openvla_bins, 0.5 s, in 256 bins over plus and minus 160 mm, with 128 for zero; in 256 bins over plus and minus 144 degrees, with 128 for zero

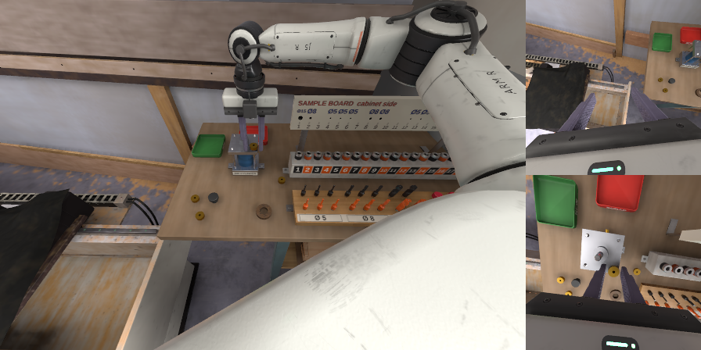R -29 -90 539, 0 64 77, 100 0 -1, 35. L -447 10 206, -14 19 97, 96 -23 18, 85. Base. Head -26 50. Camera 489, 0 -64 -77

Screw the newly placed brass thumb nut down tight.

128 127 127 128 94 88 69 128 128 128 128 128 128 168 128 128 128 128 128
